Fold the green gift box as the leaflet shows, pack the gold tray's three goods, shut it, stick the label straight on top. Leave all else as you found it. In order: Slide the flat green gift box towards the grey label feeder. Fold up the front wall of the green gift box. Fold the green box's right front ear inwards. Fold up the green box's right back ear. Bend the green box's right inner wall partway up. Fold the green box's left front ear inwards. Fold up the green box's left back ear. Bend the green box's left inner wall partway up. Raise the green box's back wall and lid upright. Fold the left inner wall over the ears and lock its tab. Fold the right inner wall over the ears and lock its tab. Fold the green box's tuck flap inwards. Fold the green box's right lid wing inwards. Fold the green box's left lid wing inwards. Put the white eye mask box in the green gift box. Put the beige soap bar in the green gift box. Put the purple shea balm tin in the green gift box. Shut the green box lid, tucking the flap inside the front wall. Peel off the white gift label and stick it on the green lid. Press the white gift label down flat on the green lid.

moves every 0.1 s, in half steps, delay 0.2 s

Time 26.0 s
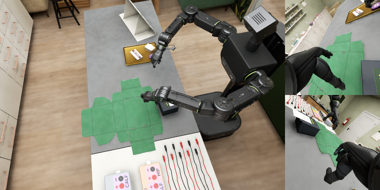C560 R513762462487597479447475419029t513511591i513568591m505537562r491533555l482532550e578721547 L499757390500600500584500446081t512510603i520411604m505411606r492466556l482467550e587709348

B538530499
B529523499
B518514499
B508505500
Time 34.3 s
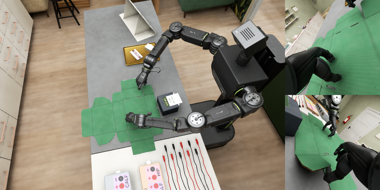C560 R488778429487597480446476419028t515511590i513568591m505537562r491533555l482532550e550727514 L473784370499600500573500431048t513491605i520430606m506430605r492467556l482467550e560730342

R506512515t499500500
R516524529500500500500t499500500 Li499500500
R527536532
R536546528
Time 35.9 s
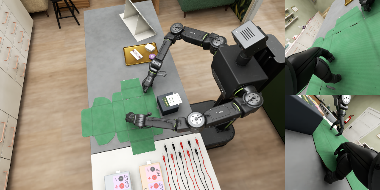C560 R499787427487597480446476419028t513511591i513568591m505537562r491533555l482532550e553732517 L473784370499600500573500431049t512491604i520430605m505430605r492467556l482467550e560730342

R515494429
R506488432t501501499
R499476441 Lm501493502
R489462452500504500500t501502499
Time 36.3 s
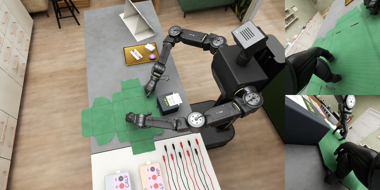C560 R502786417487597480446476419030t512509591i513568591m505537562r491533555l482532550e550734512 L473784370499600500573500431048t512491604i520430605m505430605r492467556l482467550e560731342

R474452460502512498500t500503499
R459446461505522497500
R445450459507530495500t499505499 Lt503498501
R435458460509534493500 Lt504498501
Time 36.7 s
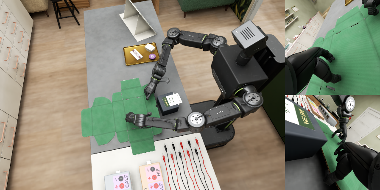C560 R501781410486597480443476421031t515508591i513568591m505537562r491533555l482532550e547734507 L473784370499600500573501432049t511491604i519431605m505430605r492467556l482467550e560731342

R429468463509536493500 Li501501500m501495502
R423478464507536493500t498503498
R421494464507536493500t498503498 Lm501496502
R422506466507536493500e474494415 Lt504499500
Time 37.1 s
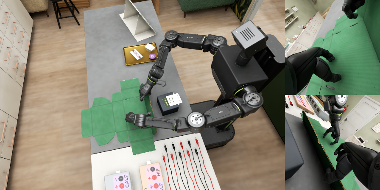C560 R492775404487598487429482432029t514511591i513568591m505537562r491533555l482532550e541732497 L473784370499600500573500432048t512490605i520430605m506429605r492467556l482467550e560730342

R431516473507530493500t498502499e482498429 Li500501500
R442522483505522495500t498502499e487500441 Lm501496502
R451526489502514498500e492504458 Lm501497502
R463524492 Lt504500500
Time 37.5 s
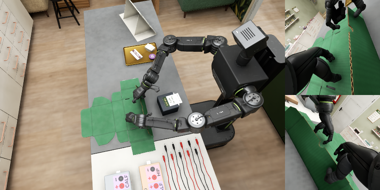C560 R481774400489599493418487445028t512511590i513568591m505537562r491533555l482532550e537731485 L473784370498600500573502432048t512490605i520430605m506428606r492467556l482467550e560731341

R476516496 Li500499500m500498502
Rt500501500 Lm500498502
Lm500499502
Rt499501499 Lm500500502
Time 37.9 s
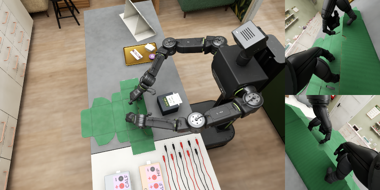C560 R476777399490599493415488449028t513512590i513568591m505537562r491533555l482532550e536731480 L473784370499600500573501431049t513491604i520431605m506428605r492467556l482467550e560731341

Rt499501499
Li499499500
Lm500500502
Rt499501500 Lt504499501m500501501
R496506499t498498501i499503501 Li500501500
R507488507500498500500t499492507i499508508
R523466520t499487511i500508510 Lm500502501
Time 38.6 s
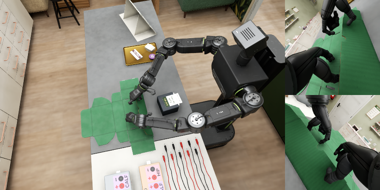C560 R476777399489599494415488449028t513511590i513568591m505537562r491533555l482532550e536731479 L473784370498600500573501431049t512491604i519430605m505429605r492467556l482467550e560731341

R536436542500496500500t498489510 Lt504499501
R545412563i500503503
R553412589503498496500t497499502i500502501
R561424606503500494500t497502501 Li501500500m499502502
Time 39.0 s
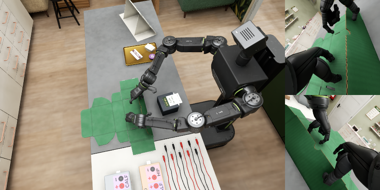C560 R479773401489599493416487448046t513498601i513577601m505537562r491533555l482532550e537729483 L473784370499600500573500431049t513492605i520431605m506429605r492467556l482467550e560730342

R567442621505500491500t499502500e549462619
R567454621505500491500t502502499
R551470591 Lt502496500i500502500m500503500l500500499
Rt502501499 Lt501491499i499505500m500505499r500500498l500500498
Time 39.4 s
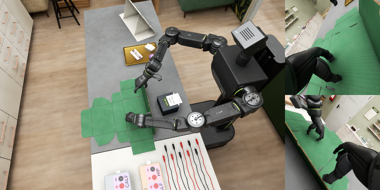C560 R488760416490599494416489448047t510498603i512579602m505537562r491533555l482532550e542723500 L473784370499600500572500431049t512492605i520431605m505430605r492467556l482467550e560730342

R511494520 Lt501485498i499507499m500508498
Lt501486499i499506500m500507499r500500497l501500498
Lt501489499i499505500m500501500l501500498
Lt501493500i499505500m500498501r500500498
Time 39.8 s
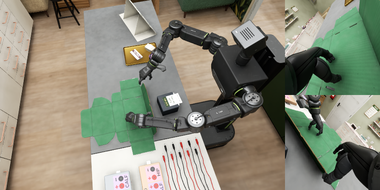C560 R494756428493600495415492447045t513500601i512579602m505537562r491533555l482532550e547721510 L473784370500600500573500431046t512491604i520431605m505434604r492467554l482467549e560731342

Lt501495500i499504500m500497501r500500498l500500498
Lt501496500i500503500m500497500
Lt501497500i500502500r500499499l500499499
R498504498
Lt501498501m500498501r500499501l500500501
Lr500500502l500501502
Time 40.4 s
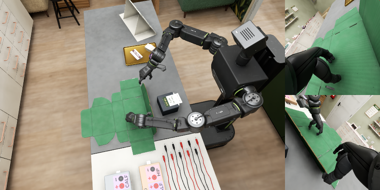C560 R494756428494600496415492447045t513500601i512579602m505537562r491533555l482532550e548720510 L473784370500600500573500431047t512491604i520430605m505433604r492466551l482466546e560731342

Li500501501m500498501
Lr500500502
Lt501499500l500500501
hold
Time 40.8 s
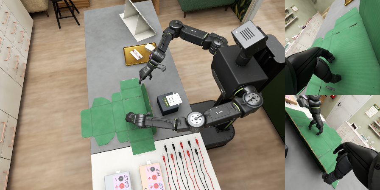C560 R494757428494600496415493447045t513500601i512579602m505537562r491533555l482532550e548721510 L473784370500600500573500431047t512491604i520430605m505433605r492466553l482467548e560731342

R491522493
R481560479502500498500
R476592472 Ll500500501
R480606475 Lr500500501
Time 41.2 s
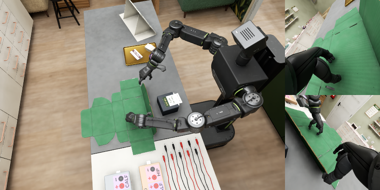C560 R494758428494600496415493447045t513500601i512579602m505537562r491533555l482532550e548721510 L473784370499600500573501431047t512491604i520430605m505433605r492466554l482467548e560731342

R486600486
R486588496
R479564505e499520494
R464532511
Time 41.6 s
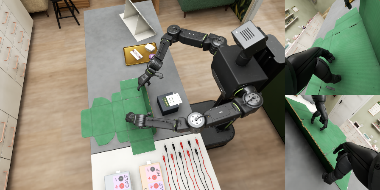C560 R491773424495600497415494447045t513500601i512579602m505537562r491533555l482532550e545727506 L473784370499600501573501431047t512491604i520430605m505433605r492466554l482467549e560731342

R450504511
R441488505
R438482493
R440480481t499500500
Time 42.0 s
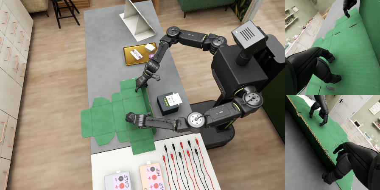C560 R485778426495600497415494447045t513500601i512579602m505537562r491533555l482532550e545730505 L473784370499600501573501431047t512491604i520430605m505433605r492466555l482467549e560731342

R444480469
R452480458
R459484447
R471486439
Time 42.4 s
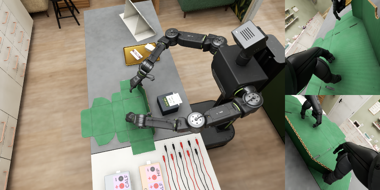C560 R476775423495600497415494447045t512500601i512579602m505537562r491533555l482532550e542729499 L473784370499600501573501431047t512491604i520430605m505433605r492466555l482467549e560731342

R482490435t500501500
R496494433
R508498434e487496452
R522502437e490496460
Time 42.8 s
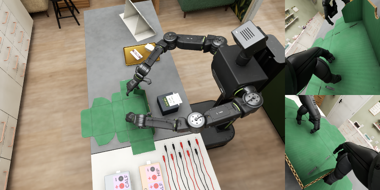C560 R472773414495600497415494447046t511499601i512579602m505537562r491533555l482532550e538728490 L473784370499600501573501431047t512491604i520431605m505433605r492466555l482467549e560731341

R533506442e496498475
R544510450e496500483
R550516461
R555520470t502501499
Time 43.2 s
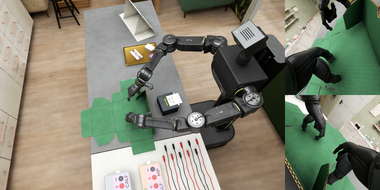C560 R475773405494600497415494447045t510500601i512579602m505537562r491533555l482532550e537728483 L473784370499600501573501431047t512491604i520430605m505433605r492466555l482467549e560730342

R547520481
R532514489t503500499
Rt504500500
Rt503499500
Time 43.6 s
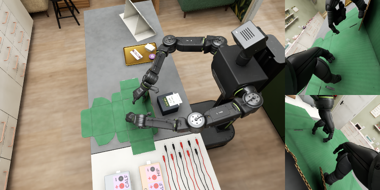C560 R483776400494600497415493447044t511501600i513579602m505537562r491533555l482532550e537728483 L473784370499600501573501431047t512491604i520430605m505433605r492466555l482467549e560731342

hold
hold
hold
R483484495t500499500
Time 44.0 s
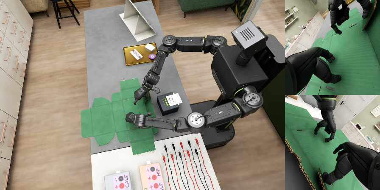C560 R485776400494600497415493447044t514501600i512579602m505537562r491533555l482532550e537729483 L473784370499600501573501431047t512491604i520430605m505433605r492466555l482467549e560731341

R469462491
R457440489t499500500
R459434490500498500500t498500500
R473460492502492498500
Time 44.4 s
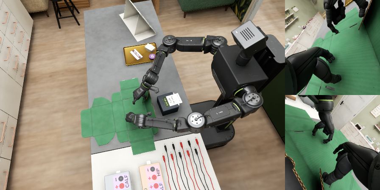C560 R482773400494600497415494447044t513501600i512579602m505537562r491533555l482532550e536728482 L473784370499600501573501431047t512491604i520430605m505433605r492466555l482467549e560731341

R489494494503486494500t500499501 L503526496
R505536495505480493500 L502512498e500498500
R515564496505478491500 L504498499e501488492
R514578498505482493500 L510484500498498500500
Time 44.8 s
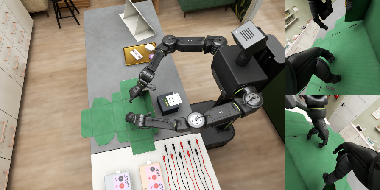C560 R478767398496600498418496443045t512500601i513579602m505537562r491533555l482532550e536725479 L473784370499600501573501431047t512491604i520430605m505433605r492466555l482467549e560731342

R512576500 L522472501498492500500
R510554501502494498500 L548470503498482500500t500501500i499500500m500498500r500500501l501500501
L576476505500472500500t500501500
R506510501e501508496 L596488508502466500500e548430408
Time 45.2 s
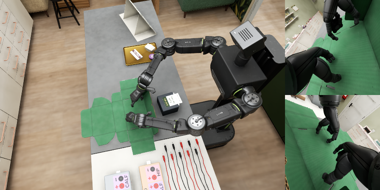C560 R480779398500600500423500436045t512500601i513579602m505537562r491533555l482532550e536729478 L474783370500600500574500433047t512490604i520431606m505432605r492466555l482467549e561728338

Re500498498 L600496509502466500500
L576500507502476498500
L546500505502486498500
hold
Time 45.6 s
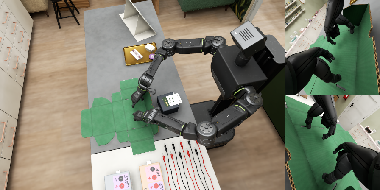C560 R481781398500600501424501435045t512500601i512579602m505537562r491533555l482532550e536731478 L487780371499600499585500447048t512491604i520430606m505431605r492466555l483467550e568717323

hold
hold
hold
hold
hold
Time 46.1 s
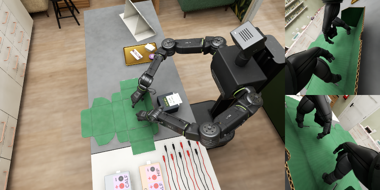C560 R481781398500600501424501435045t512500601i513579602m505537562r491533555l482532550e536730478 L491780371500600500587500450048t512491604i520430606m505430605r492466555l483467550e571713320

R504498503
R506496503 L504500503
hold
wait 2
R517500505 L514498504
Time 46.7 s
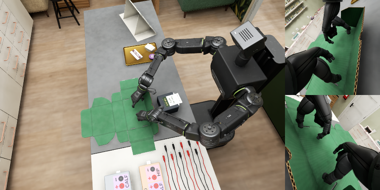C560 R481781398500600501424501435045t512500601i513579602m505537562r491533555l482532550e536730479 L491780371500600500587500450048t512491604i520430606m505430605r492466555l483467550e571713320

R531502507498500500500 L527500508
R541502508 L537498510
R545502511498502500500 L543498511
R545500509 L543498509
R547500509 L545500509
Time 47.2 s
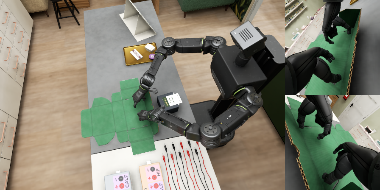C560 R484781399500600500424500435045t512500601i512579602m505537562r491533555l482532550e537730481 L494781372500600500587500450048t512491604i520430606m505430605r492466555l483467550e572712319

R547500509 L545500509
R545500509 L543500509
R533500507 L531498507
R517494505t500499500 L514500504500502500500
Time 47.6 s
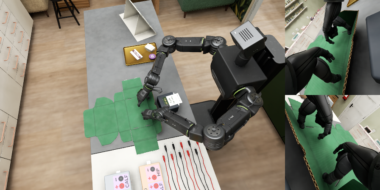C560 R491781400500600500423500436044t512501601i512579602m505537562r491533555l482532550e538731486 L500780373500600500587500450048t512491604i520430606m505430605r492466555l483467550e574710316

R499464504 L480500499500510500500
R483432504t500501498i500497497e496460499 L446502494500516498500
R470408514495498505500t500507492i500491490 L421502490500522500500
R462400527490496513500t501511493i500491495 L408502490500526500500
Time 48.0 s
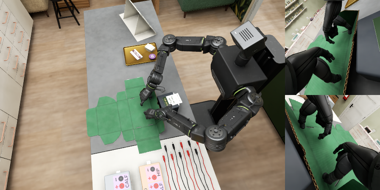C560 R495780401500600500423500436045t512500601i513579602m505537562r491533555l482532550e538731488 L503780374500600500586500449048t512491604i520430606m505430605r492466555l483467550e575710315

R453404545480494523500t501514498i501489499m500500498r500501498l501501499 L406504490500528502500
R449414557475494529500t500500497i500499497m501500500r500501500l501500500 L414506491500526502500
R460440549480496523500t500499496i500500496m500500501 L438516493500520502500
R477466531488498514500i500502496m500500501r500500501l500500501 L464528497e475540545
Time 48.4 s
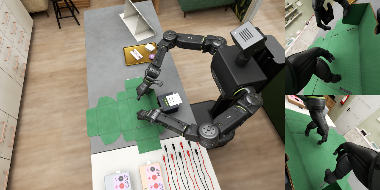C560 R489766404495600495424493435029t513511595i513568596m505537562r491534555l482533549e539724492 L489781372501600500579499438048t512491604i520430606m505430605r492466555l483467550e569718322

Rt500501498i500501500 L486538498e486532528
Rt500501499i500500499 L496540497e491522519
L502532498e499520510
Li500499500e499518508
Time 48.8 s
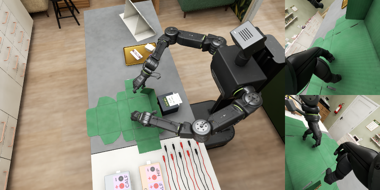C560 R483758410485598486427480435029t513510591i513568592m505537563r492534555l482533550e541724499 L481784372500600500573500432048t512491604i520431605m505431605r492466555l483467550e565725329

Lt501500501
hold
Lm501498501
hold
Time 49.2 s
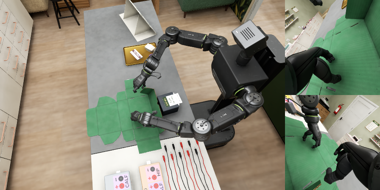C560 R484758410485598486427479435028t513511591i513568591m505537562r492534555l482533550e541724498 L481784372499600500573501432048t512491604i520431605m505431605r492466555l483467550e565725330

R498500498 Li500498501
Lt501499501
R497500495 Li500497501
R495502495 Lm500497501
R495502495
hold
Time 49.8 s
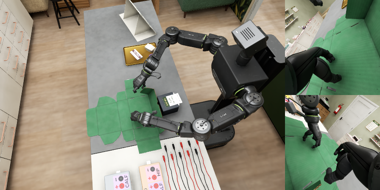C560 R484758410485598486427479435028t513511591i513568591m505537562r492534555l482533550e541724498 L481784372499600500573500432047t512491605i520432605m506431605r492466555l483467550e564725330

Li500496500
hold
Lt502499500m500497501
hold
R485502506 Li500496500
R450506525497498504500 Lm499496501
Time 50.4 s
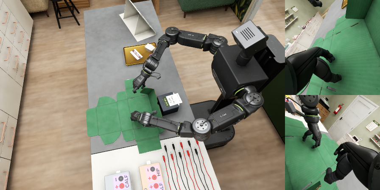C560 R483758410485598486427479435028t513511591i513568591m505537562r492534555l482533550e541724498 L481784372499600500573500432047t512491604i520431605m506431605r492466555l483467550e564725330

R412512547495498505500 Li500495500
R385516564493498507500
R376524568493500509500 Lt502500501
R378542560
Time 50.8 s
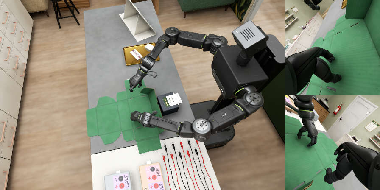C560 R475759414483597484428477434029t513511591i513568591m505537562r492534555l482533550e541725498 L481784372499600500573501432048t512491604i520431605m505431605r492466555l483467550e564726330

R382562547
R386584533
R397598523
R421604516
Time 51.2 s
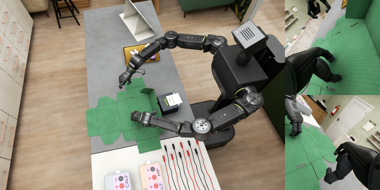C560 R456765423481596481429473435029t513511591i513568591m505537562r492534556l482533550e540729493 L481784372499600500573500432048t512491605i520431605m505431605r492466555l483467550e564725330

R448602510 Lm499496502
R473588504 Li500495500
R488570498
R496544497
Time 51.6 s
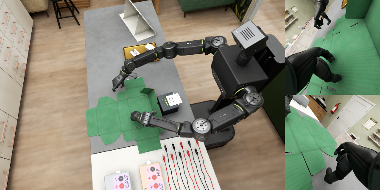C560 R444780426481596481429473435029t513511591i513568591m505537562r492534556l482533550e537736477 L481784372499600500573500432048t512491605i520431605m505431605r492466555l483467550e564725330

R499524494 Lm500495502
R500510490
R500504484 Li500500501
Li500501501m500494502
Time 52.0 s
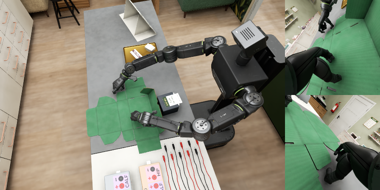C560 R444787426480596482429473435029t513511591i513568591m505537562r492534556l482533550e537740471 L481784372499600499573500432050t512491605i520427605m505431605r492466555l483467550e564725330

hold
L503532496i500503500
Rt501500500 Lt503499500
Li500504499
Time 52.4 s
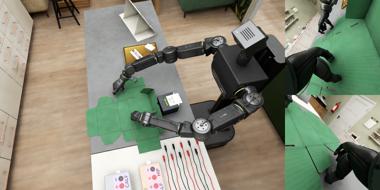C560 R444787424480596482429473435028t512511591i513568591m505537562r492534556l482533550e537740470 L481784372499600500573500432050t512491605i520427606m505431605r492466555l483467550e564725330

Lm499493501
Li500505500
R499502496 Li500503500
R499502494 Li500503500m499493502
R501502492 Lt502498501
Li500503500
Li500503500
